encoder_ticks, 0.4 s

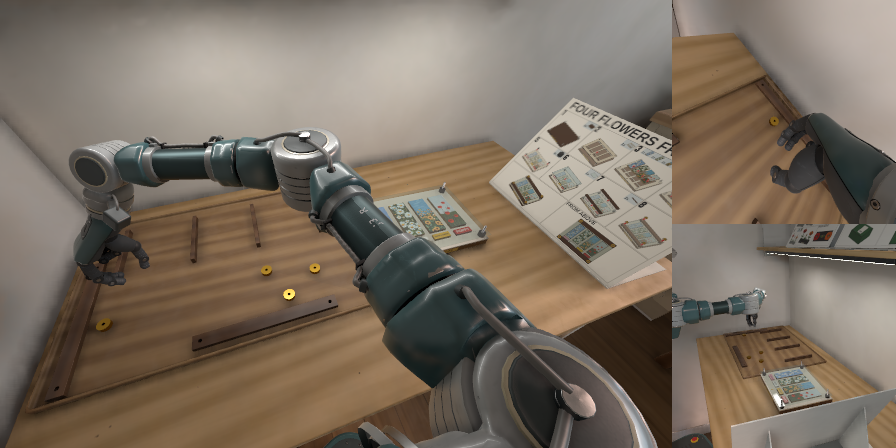R joints 90 13 -92 63 110 -65 -42, 606 87 108, -1 -14 -99, 4 99 -14, 32, tips 15 24 124, 23 70 125, 6 71 124, -10 40 65, -21 39 59. Torso joints 634. Base. Head -38 46. Camera 118 -51 556, 54 -43 -72, -61 -79 0
3067,2192,996,2763,3297,1303,1571,32,15,24,124,23,70,125,6,71,124,-10,40,65,-21,39,59,634,0,0,2048,1616,2572

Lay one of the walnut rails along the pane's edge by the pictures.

3023,2034,992,2605,3245,1437,1707,38,15,20,124,23,73,125,6,74,125,-10,40,65,-21,39,60,637,0,0,2048,1617,2572
